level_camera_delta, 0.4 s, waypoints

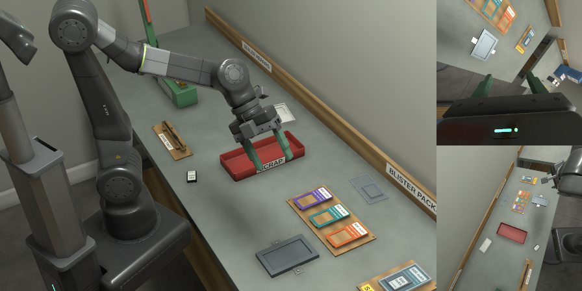R 47 898 1119, 39 84 -39, 82 -51 -27, 75. Camera 1202, -6 60 80, 100 9 0

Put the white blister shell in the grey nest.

R510531584534536486500
